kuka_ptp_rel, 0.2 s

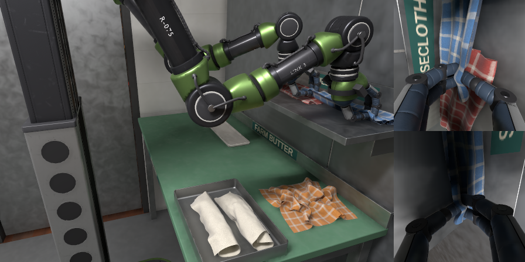R joints 12 20 101 2 -113 -11, 669 -318 1157, 74 0 -67, 67 0 74, 0, tips 0 -5 143, 12 9 146, -12 8 146. L joints -35 33 80 -5 -107 33, 669 -102 1169, 74 0 -67, -67 0 -74, 0, tips 0 9 143, 12 -8 146, -12 -8 145. Torso joints 818. Base. Camera 33 -810 1393, 29 88 -39, 95 -32 -1

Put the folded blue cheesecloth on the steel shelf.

R: PTP_REL {A1 -0.05, A2 -0.03, A3 0.30, A4 0.14, A5 0.47, A6 0.15}
R: GRIP(17.7)
R: SET_thumb({thumb_x 0.0, thumb_y -7.2, thumb_z 0.8})
R: SET_index({index_x 0.0, index_y 5.1, index_z 0.0})
R: SET_middle({middle_x 0.0, middle_y 5.7, middle_z 0.3})
L: PTP_REL {A1 -0.03, A2 -0.04, A3 0.39, A4 -0.36, A5 0.27, A6 -0.05}
L: GRIP(19.7)
L: SET_thumb({thumb_x 0.0, thumb_y 4.3, thumb_z 0.2})
L: SET_index({index_x 0.0, index_y -3.6, index_z -0.2})
L: SET_middle({middle_x 0.0, middle_y -3.5, middle_z -0.2})
